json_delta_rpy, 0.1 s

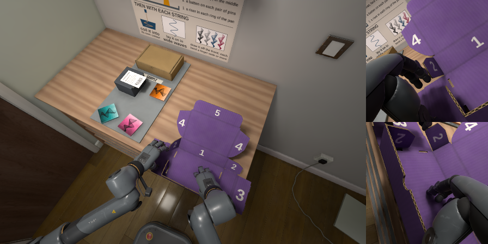R 493 -95 883, -11 -7 -99, 82 56 -13, 96, tips 17 -17 120, 29 109 122, 6 108 121, -18 106 121. L 543 113 904, 27 -13 -95, -96 7 -28, 66, tips 17 -6 124, 27 -88 125, 6 -88 125, -16 -89 121. Base. Camera 403 -69 1636, 41 19 -89, 36 -93 -3

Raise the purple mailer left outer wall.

{"left": {"grip": 0.69}}
